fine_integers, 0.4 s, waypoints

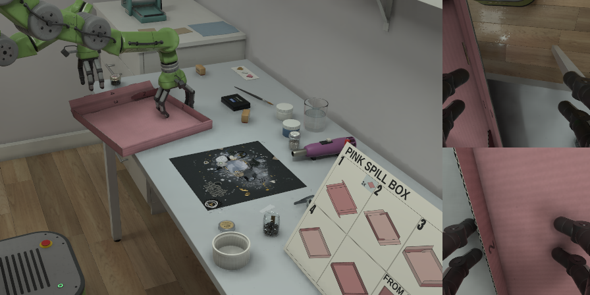R 637 8 772, 13 1 -99, -99 -7 -13, 78, tips 19 -48 147, 18 47 146, -18 47 146, -18 -47 147. L 397 230 822, 1 -18 -98, -4 98 -18, 97, tips 18 56 147, 18 -57 147, -18 -65 145, -18 57 147. Base. Camera -48 -1785 1651, 38 79 -48, 90 -43 1
63729,816,77186,-22285,20695,-1365,7838,1854,-4786,14665,1842,4652,14568,-1842,4725,14560,-1842,-4728,14682,39734,23002,82227,-591,31209,-2757,9712,1831,5628,14665,1842,-5684,14684,-1842,-6528,14468,-1842,5670,14708,0,0,0

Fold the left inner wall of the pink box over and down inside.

63476,710,75824,-22211,20676,-1512,8111,1854,-4803,14662,1842,4966,14672,-1842,4825,14665,-1842,-4765,14681,43452,23827,82420,-1039,30998,-4057,7416,1831,4580,14670,1842,-4347,14674,-1842,-4535,14643,-1842,4487,14700,-8,2,1
